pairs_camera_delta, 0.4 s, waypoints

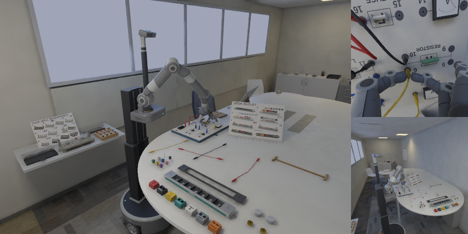R 278 59 1962, 10 92 39, 84 -29 47, 8, tips 0 -18 157, 30 113 166, 0 13 159, -30 111 167. Base. Camera 798, -2 -94 -35

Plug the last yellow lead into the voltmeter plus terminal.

position x=-30 y=-28 z=+18 grip=+13 thumb thumb_x=+0 thumb_y=-5 thumb_z=+0 index index_x=+0 index_y=+12 index_z=-9 middle middle_x=+0 middle_y=+7 middle_z=+2 ring ring_x=+0 ring_y=+13 ring_z=-10 | base forward=+0 left=+0 turn_left=+0.0
